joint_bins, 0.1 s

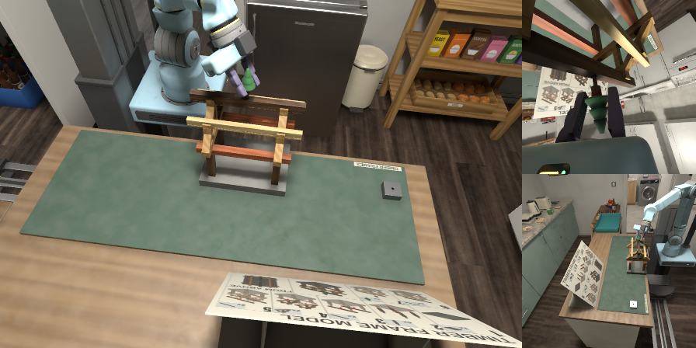R joints 101 -2 41 114 17 48 -58, 333 -343 283, 50 -27 -82, 52 85 4, 30. Torso joints 478. Camera 396 -907 727, -3 60 -80, 99 11 4

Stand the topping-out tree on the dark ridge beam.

128 128 128 129 129 126 128 87 128
